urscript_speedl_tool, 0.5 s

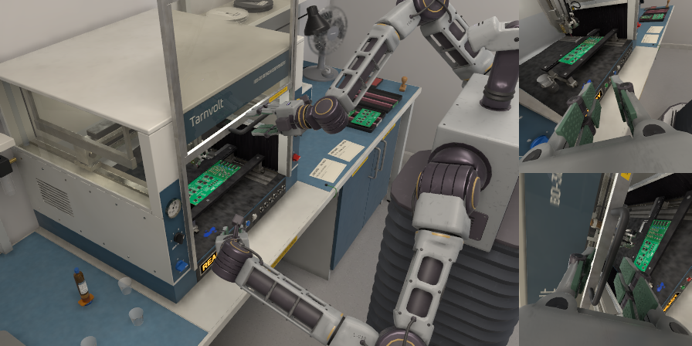R -7 647 1173, -79 35 51, 29 94 -18, 45. L -75 890 961, -4 48 88, 99 -9 9, 29. Camera 1117, 0 58 82, 100 1 0

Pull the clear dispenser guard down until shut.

speedl(in_tool([0.005, -0.003, 0.000, 0.00, 0.00, 0.00]), a=5) # right
rq_move(154) # right
speedl(in_tool([0.004, -0.001, 0.002, 0.00, 0.00, 0.00]), a=5) # left
rq_move(188) # left
